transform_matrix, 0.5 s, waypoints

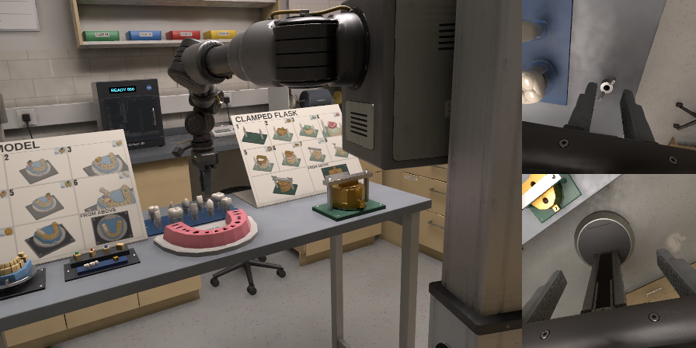R 296 -113 341, 0 0 -100, 0 -100 0, 110. L 632 440 45, 0 1 -100, 96 27 0, 30. Base. Camera -581 442 380, 96 -14 -24, -16 -98 -6
right matrix: 1.000 -0.002 0.000 0.296 -0.002 -1.000 0.001 -0.113 0.000 -0.001 -1.000 0.341; gripper: 0.110
left matrix: -0.273 0.962 -0.002 0.632 0.962 0.273 0.006 0.440 0.006 0.000 -1.000 0.045; gripper: 0.030
base: 0.000 0.000 0.000

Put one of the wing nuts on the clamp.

right matrix: 1.000 -0.002 0.000 0.296 -0.002 -1.000 0.001 -0.112 0.000 -0.001 -1.000 0.341
left matrix: -0.316 0.949 -0.002 0.631 0.949 0.316 0.005 0.435 0.005 0.000 -1.000 0.016; gripper: 0.000
